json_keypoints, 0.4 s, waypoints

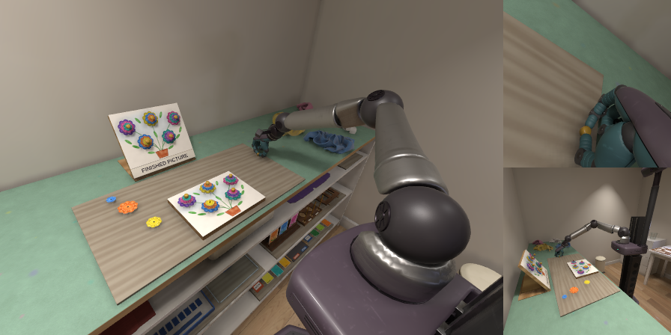R 735 -165 6, 0 0 -100, 100 8 0, 2, tips 18 34 106, 18 58 108, 7 44 67, -10 40 60, -21 40 55. Base. Camera -3 366 542, 69 -47 -56, -51 -86 9
{"arm": {"points": [734.8, -165.5, 126.3, 724.1, -166.1, 6.3, 745.7, -164.5, 6.3], "thumb": [17.7, 33.9, 106.0], "index": [18.3, 57.5, 108.1], "middle": [6.5, 43.7, 67.0], "ring": [-10.0, 39.9, 59.9], "little": [-21.3, 39.6, 54.5]}, "base": [0.0, 0.0, 0.000]}

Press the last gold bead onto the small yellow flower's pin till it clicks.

{"arm": {"points": [735.0, -164.8, 131.3, 725.1, -165.4, 11.3, 745.1, -163.9, 11.3], "thumb": [18.7, 41.6, 101.5], "index": [20.1, 47.7, 102.6], "middle": [6.6, 43.8, 63.0], "ring": [-10.1, 41.0, 57.8], "little": [-21.4, 40.6, 51.9]}, "base": [-0.1, -0.2, 0.000]}
